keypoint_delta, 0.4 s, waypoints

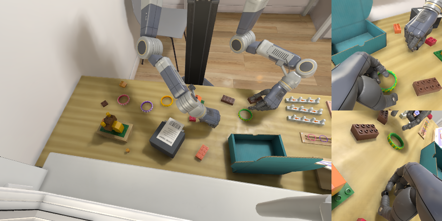R 157 761 363, 0 100 0, 100 0 0, 3, tips 18 33 106, 18 58 108, 6 43 69, -10 40 61, -21 39 56. L 359 701 424, -53 82 22, 39 1 92, 23, tips 16 -20 124, 15 -74 126, 6 -43 74, -10 -40 66, -21 -39 59. Base. Camera 1521, -6 87 50, 100 7 0

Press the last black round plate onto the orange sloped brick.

R495473509505501501496501501t500505496i501493497m500500496r500501496l500501497 L501500500497501496501501504t500500500i500501499m500500499r500499500l500500500 B500500500
